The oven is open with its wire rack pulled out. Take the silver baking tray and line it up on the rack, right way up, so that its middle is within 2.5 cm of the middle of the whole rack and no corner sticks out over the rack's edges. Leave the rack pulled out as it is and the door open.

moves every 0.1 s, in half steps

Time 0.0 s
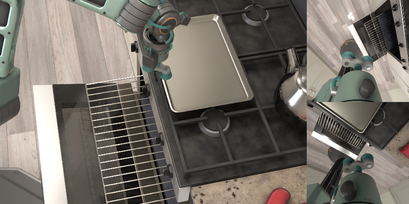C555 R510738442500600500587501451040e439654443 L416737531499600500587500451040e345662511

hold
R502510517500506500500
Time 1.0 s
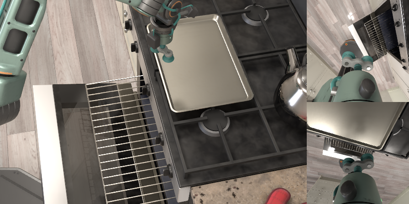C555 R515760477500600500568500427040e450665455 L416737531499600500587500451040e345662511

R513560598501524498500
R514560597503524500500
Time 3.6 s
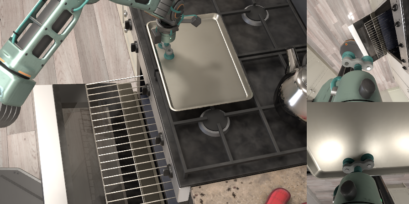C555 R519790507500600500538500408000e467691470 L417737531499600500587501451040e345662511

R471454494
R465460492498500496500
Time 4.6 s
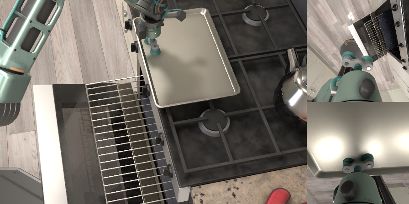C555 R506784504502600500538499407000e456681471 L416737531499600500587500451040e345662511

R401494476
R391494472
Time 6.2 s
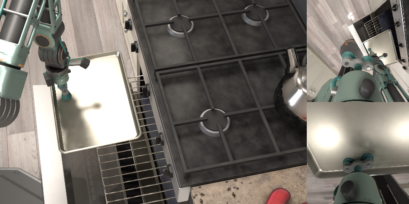C555 R437824488505600500539498408000e440690485 L416737531500600500587500451040e345662511

R507612498e516616550
R520608501e516612537
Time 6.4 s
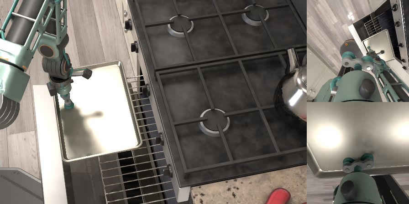C555 R438836488504600500539498408000e443703491 L416737531499600500587500451040e345662511

R530606504e517608527
R542602509e517604517
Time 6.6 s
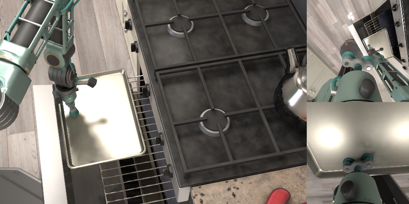C555 R442847489504600500539498408000e446714493 L416737531499600500587500451040e345662511

R552598509e523602506
R564590511e528592497
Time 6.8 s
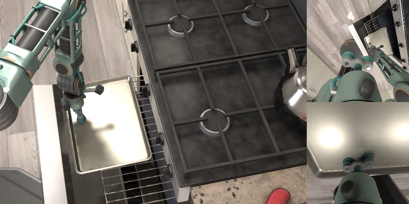C555 R448858490504600500539498408000e450725493 L416737531499600500587500451040e345662511

R572584513e529584490 Le500498500
R579578518e527580486
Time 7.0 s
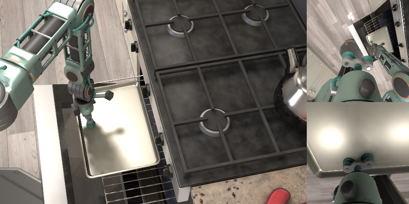C555 R455867491504600500539498408000e454734492 L416737531499600500587500451040e345662511

R583572519e528580482
R587566520e525574479
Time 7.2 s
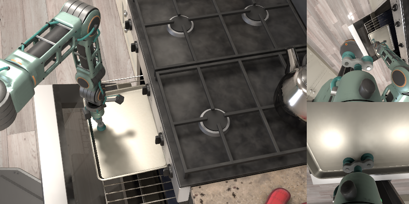C555 R464875493504600500539498408000e458743490 L416737531499600500587500451040e345662511

R586562519e522574477
R583550519e517562476
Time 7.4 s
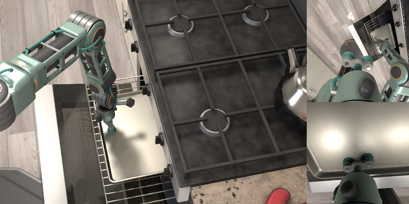C555 R473882495504600500539498408000e461750487 L416737531499600500587500451040e345662511

R577540517e515554476
R570526516e516544477
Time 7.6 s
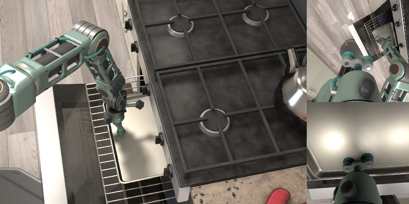C555 R481886497504600500539498408000e463757483 L416737531499600500587500451040e345662511

R560516515e514536480
R546514510e507534485
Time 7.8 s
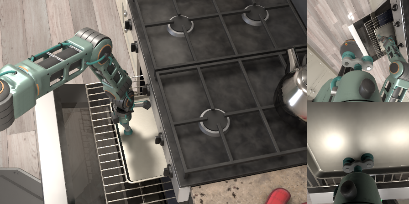C555 R487888499504600500539498408000e465761481 L416737531499600500587500451040e345662511

R532518505498500499500e500536487
R517516504e498530490
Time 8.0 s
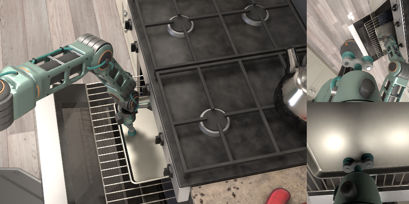C555 R489891499503600499539498408000e466765479 L416737531499600500587500451040e345662511

R506512502498500499500e497522495
R499506502e497512500
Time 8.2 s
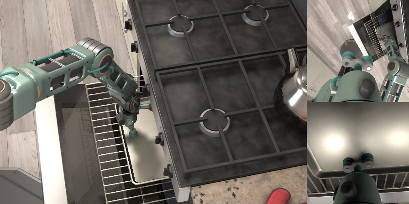C555 R490892499502600499539499408000e466767477 L416737531499600500587500451040e345662511

Re496504505
hold
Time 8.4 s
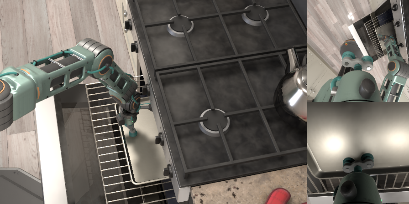C555 R490892499502600499539499408000e466768477 L416737531499600500587500451040e345662511

R500498500
R500500500501500498530
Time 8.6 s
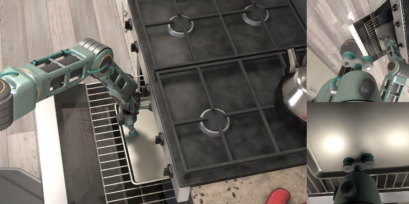C555 R490892499502600499539499408000e466768477 L416737531499600500587500451040e345662511

hold
R500496500
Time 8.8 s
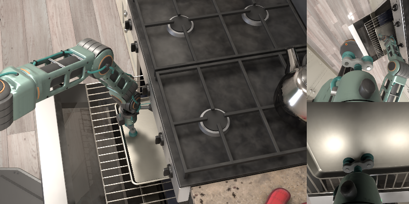C555 R490892499502600500539499408040e466768477 L416737531499600500587500451040e345662511

R500488500501500496500
R497478500501500493500
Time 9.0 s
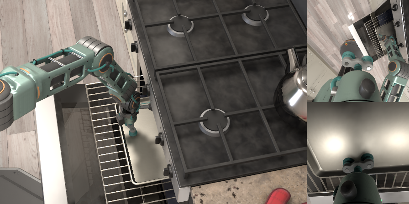C555 R490891499504600500539499408040e466766478 L416737531499600500587500451040e345662511

R493468499
R483460496
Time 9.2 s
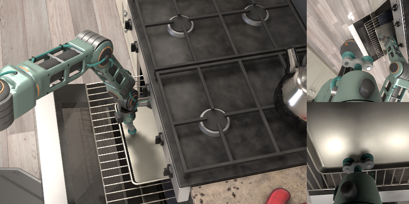C555 R489887499506600500539498408040e466762480 L416737531499600500587500451040e345662511

R461460491
R435462485
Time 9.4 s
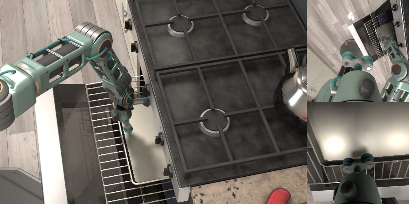C555 R484883498506600500539498408040e466757482 L416737531499600500587501451040e345662511

R411466479e469446534
R398466479e460452537
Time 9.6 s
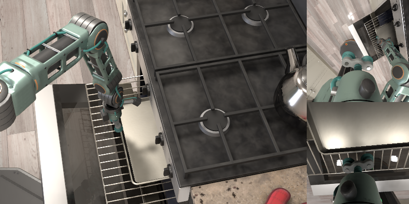C555 R474879496506600500539498408040e463751485 L416737531499600500587501451040e345662511

R406472480e463462529
R423478483e469472522
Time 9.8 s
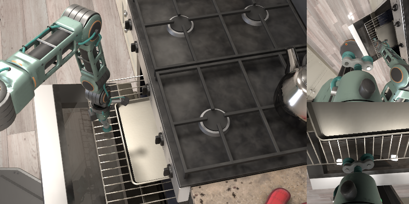C555 R465876494506600500539498408040e459747489 L416737531499600500587500451040e345662511

R455490489e479488513
hold
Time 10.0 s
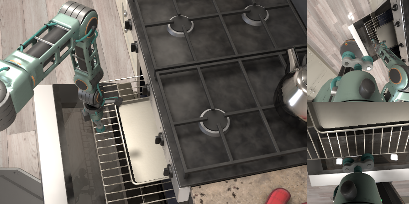C555 R461876493506600500539498408040e456745490 L416737531499600500587500451040e345662511

hold
hold
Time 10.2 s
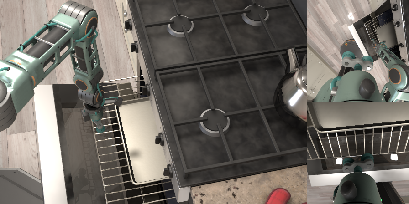C555 R461876493506600500539498408040e456745490 L416737531499600500587500451040e345662511

hold
hold
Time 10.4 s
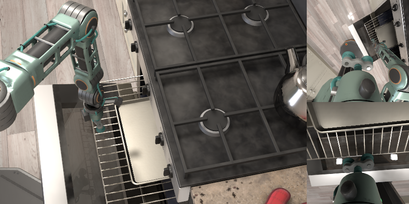C555 R461876493506600500539498408040e456745490 L416737531499600500587500451040e345662511

hold
hold
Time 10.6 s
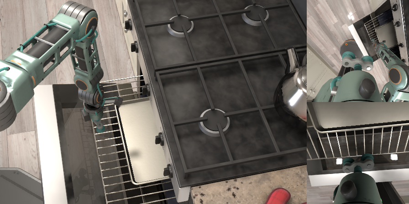C555 R461876493506600500539498408040e456745490 L416737531499600500587500451040e345662511

hold
hold
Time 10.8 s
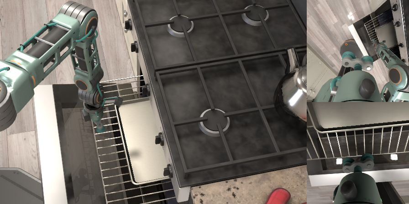C555 R461876493506600500539498408040e456745490 L416737531499600500587500451040e345662511

hold
hold
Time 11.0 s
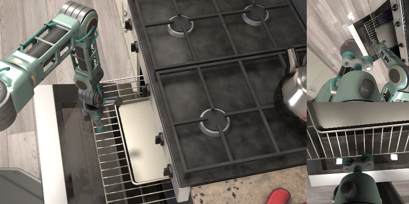C555 R461876493506600500539498408040e456745490 L416737531499600500587500451040e345662511

done
